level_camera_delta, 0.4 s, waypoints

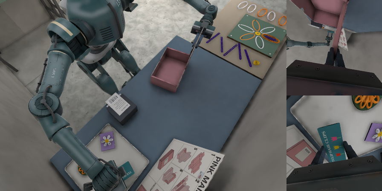R -132 716 -32, 0 100 1, -53 -1 85, 57. L 255 591 581, -46 26 -85, 88 3 -47, 6. Base. Camera 782, -3 90 44, 100 4 0

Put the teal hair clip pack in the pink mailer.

R535445572500476501499 L500502500501500500499 B500500500
